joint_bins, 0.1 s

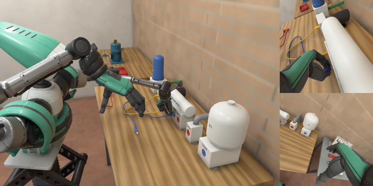R joints 17 124 34 117 -62 78 -139, 385 -244 436, 0 0 -100, 100 0 0, 96, tips 15 -12 123, 21 106 124, 4 106 125, -13 107 122, -28 104 102. L joints 83 41 -80 70 56 -94 146, 628 337 56, 35 -15 -92, 34 -90 28, 9, tips 13 -33 124, 23 -56 126, 5 -58 125, -10 -43 56, -22 -41 51. Torso joints 241. Base. Camera 438 -841 793, 1 89 -45, 100 -1 -1

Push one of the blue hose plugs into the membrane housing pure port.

128 128 128 128 128 128 128 255 128 128 128 128 128 128 128 128 128 128 128 128 128 128 128 128 126 128 125 128 128 127 0 128 128 128 128 128 128 128 128 128 128 128 128 128 128 128 128 128 128 128
